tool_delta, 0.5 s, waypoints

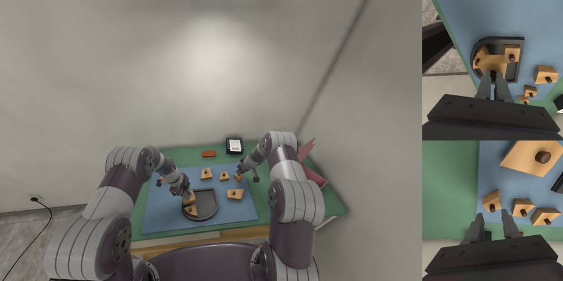R 182 769 537, -15 94 30, -89 0 -46, 40. L -120 740 372, 30 95 -6, 18 1 98, 14. Base. Camera 869, 0 69 72, 100 0 0

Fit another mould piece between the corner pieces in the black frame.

R500500500 L506500519501499502486 B500500500
